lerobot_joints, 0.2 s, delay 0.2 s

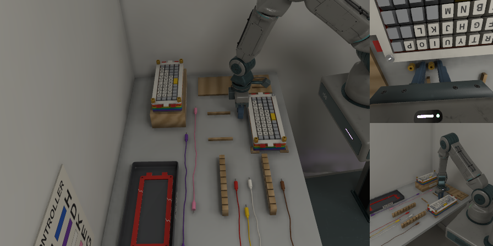R joints 4 43 -16 121 32 20 -38, 461 -128 15, 0 -1 -100, 15 99 -1, 26. Torso joints 553. Base. Camera 739 930 980, -4 -73 -68, -99 12 -7
{"j1.pos": 3.9, "j2.pos": 42.9, "j3.pos": -16.1, "j4.pos": 121.1, "j5.pos": 32.4, "j6.pos": 19.8, "j7.pos": -37.9, "grip.pos": 23, "t1.pos": 552.6, "forward.pos": 0.0, "left.pos": 0.0, "turn_left.pos": 0.0}

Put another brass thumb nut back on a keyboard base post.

{"j1.pos": 4.0, "j2.pos": 42.9, "j3.pos": -16.1, "j4.pos": 121.1, "j5.pos": 32.4, "j6.pos": 19.8, "j7.pos": -37.9, "grip.pos": 0, "t1.pos": 552.6, "forward.pos": 0.0, "left.pos": 0.0, "turn_left.pos": 0.0}
